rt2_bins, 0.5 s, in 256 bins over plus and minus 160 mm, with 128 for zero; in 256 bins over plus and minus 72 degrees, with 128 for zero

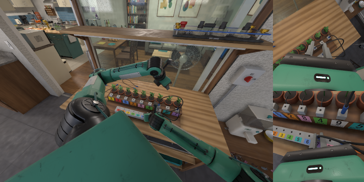R 429 308 69, 39 58 -71, 82 -57 -1, 11. L 545 300 292, 55 -12 -83, -20 -98 1, 30. Base. Head 51 43. Camera 106 66 683, 46 56 -69, 78 -63 0

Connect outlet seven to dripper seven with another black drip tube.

0 128 127 115 128 128 128 254 128 128 128 128 128 128 185 128 128 128 128 128
